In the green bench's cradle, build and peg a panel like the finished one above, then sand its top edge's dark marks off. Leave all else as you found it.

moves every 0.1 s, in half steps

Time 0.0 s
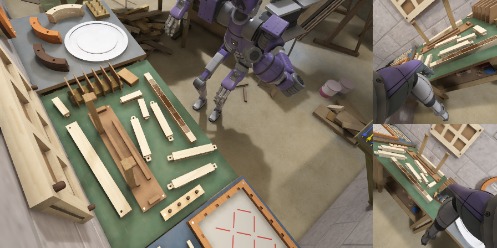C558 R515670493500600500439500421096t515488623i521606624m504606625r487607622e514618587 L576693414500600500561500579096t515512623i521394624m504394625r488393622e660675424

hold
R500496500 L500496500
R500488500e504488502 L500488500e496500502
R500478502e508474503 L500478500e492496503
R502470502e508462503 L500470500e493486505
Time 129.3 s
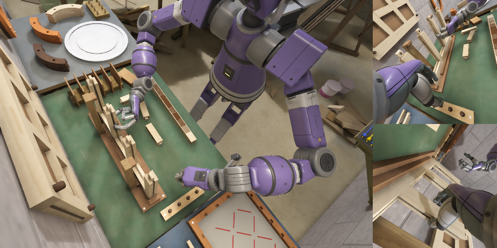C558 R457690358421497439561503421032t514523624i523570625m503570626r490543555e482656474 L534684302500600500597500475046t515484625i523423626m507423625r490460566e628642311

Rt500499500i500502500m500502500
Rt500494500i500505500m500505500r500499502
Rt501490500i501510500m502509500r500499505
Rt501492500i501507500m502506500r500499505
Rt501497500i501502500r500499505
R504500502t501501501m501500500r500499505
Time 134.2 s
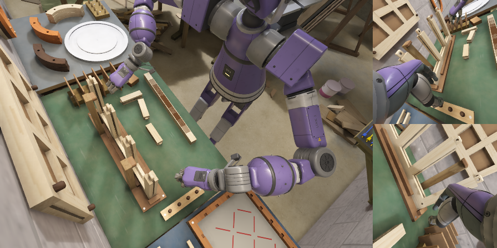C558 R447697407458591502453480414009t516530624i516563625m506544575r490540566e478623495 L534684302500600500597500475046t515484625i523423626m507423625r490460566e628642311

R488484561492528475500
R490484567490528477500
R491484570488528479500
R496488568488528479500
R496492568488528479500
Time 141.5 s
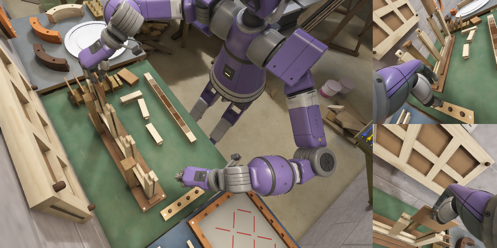C558 R449637367490600498413491451000t515539624i517554625m506545563r490542556e460625446 L534684302500600500597500475046t515484625i523423626m507423625r490460566e628642311

R500522500t504520492r500501500
R500522500
R500522500
R500518500
R500512500
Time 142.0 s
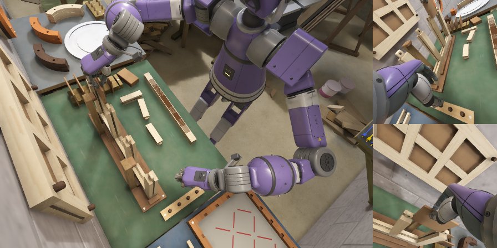C558 R449643367490600498413491451000t515539624i517554625m506545563r490543556e461627448 L534684302500600500597500475046t515484625i523423626m507423625r490460566e628642311

hold
hold
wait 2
R500524500500500502500t504518493i503483492
R502550500497500508500t503515494i502485493
R504564502491500515500t503514495i501486494
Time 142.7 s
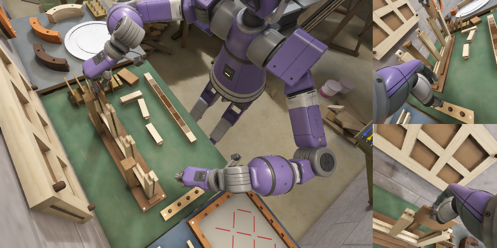C558 R449648367488599498414488451000t517539624i520554625m506545563r490543556e462630450 L534684302500600500597500475046t515484625i523423626m507423625r490460566e628642311

R504564502482498522500t501512496i498487495
R506564505477498526500t503511496i501488495e517530552
R506566505475498526500i501488495e519528550
R506568503480498520500t504510497i502488496
R504568502485498513500i502488496
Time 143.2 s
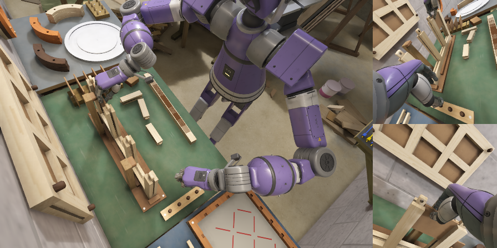C558 R449666367468592480420462454000t515540623i516556625m506545563r490543556e466639462 L534684302500600500597500475046t515484625i523423626m507423625r490460566e628642311

R500572502491500507500t503509497
R498570500i502488495
R500562500t503508497
R500554500
R500544498500500502500e506512497
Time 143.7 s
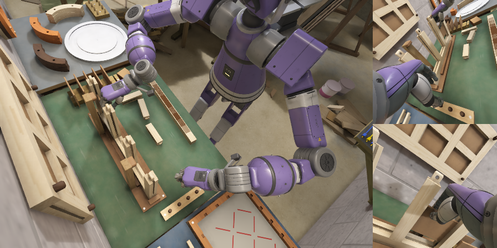C558 R449683368465591476421458456000t515540623i516556625m506545563r490543556e471646465 L534684302500600500597500475046t515484625i523423626m507423625r490460566e628642311

R500536498502500502500
R500530500502500502500
R500530500
R500528500
R500522500
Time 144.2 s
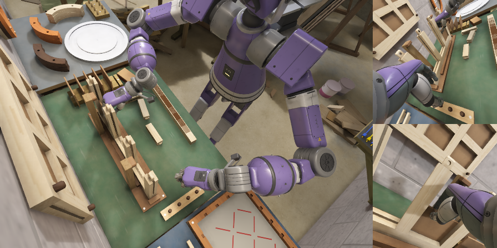C558 R449692367464590477421457455000t515540623i516556625m506545563r490543556e472649464 L534684302500600500597500475046t515484625i523423626m507423625r490460566e628642311

R500514500
hold
Rt503506499
hold
hold
R502502498506500503500
